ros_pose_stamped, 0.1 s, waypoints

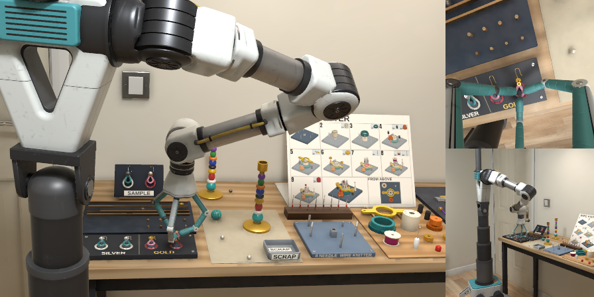R 310 -183 19, 2 4 -100, -52 -85 -5, 14, tips 0 -13 167, 13 6 167, -12 6 167. Base. Camera -911 -409 720, 94 9 -33, 12 -99 7
pose: {position: {x: 0.3097, y: -0.1828, z: 0.0185}, orientation: {x: -0.962, y: 0.272, z: -0.004, w: 0.024}}
gripper: {position: 0.0142}
thumb: {thumb_x: 0.0000, thumb_y: -0.0128, thumb_z: 0.1667}
index: {index_x: 0.0132, index_y: 0.0063, index_z: 0.1673}
middle: {middle_x: -0.0116, middle_y: 0.0063, middle_z: 0.1671}
base: {forward: 0.0000, left: 0.0000, turn_left: 0.000}

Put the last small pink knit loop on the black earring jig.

pose: {position: {x: 0.3084, y: -0.1832, z: 0.0171}, orientation: {x: -0.964, y: 0.266, z: -0.003, w: 0.024}}
gripper: {position: 0.0000}
thumb: {thumb_x: 0.0000, thumb_y: -0.0100, thumb_z: 0.1649}
index: {index_x: 0.0072, index_y: 0.0052, index_z: 0.1653}
middle: {middle_x: -0.0082, middle_y: 0.0043, middle_z: 0.1656}
base: {forward: 0.0005, left: -0.0001, turn_left: 0.000}
